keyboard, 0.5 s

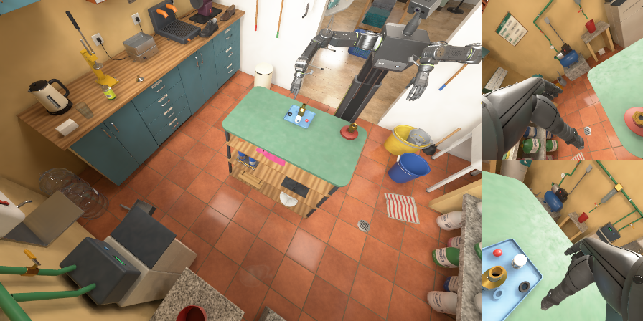R 392 976 1148, 0 100 0, -30 0 -95, 61, tips 13 -11 103, 13 89 104, 5 37 62, -8 34 55, -18 33 50. L 931 754 904, 0 100 0, 30 0 95, 81, tips 13 10 103, 18 -89 104, 3 -90 105, -11 -90 102, -24 -88 86. Base. Camera 2045, 0 85 52, 100 0 0

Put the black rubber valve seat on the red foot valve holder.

R> f65 x21 thumb 0 14 1 index 0 -17 1
